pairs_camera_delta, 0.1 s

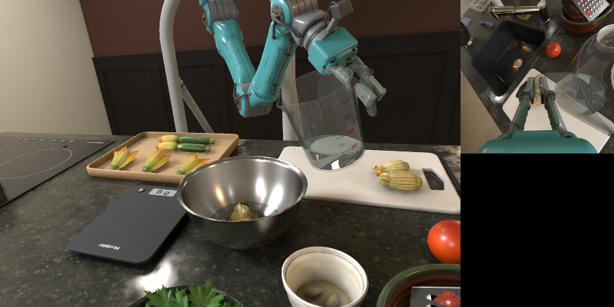R 247 -105 540, 51 79 -34, -86 49 -16, 8. Camera 1243, -10 -91 -40

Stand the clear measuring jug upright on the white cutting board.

position x=+13 y=+4 z=+33 rotation rx=-2.0 ry=-2.2 rz=+5.5 grip=-8
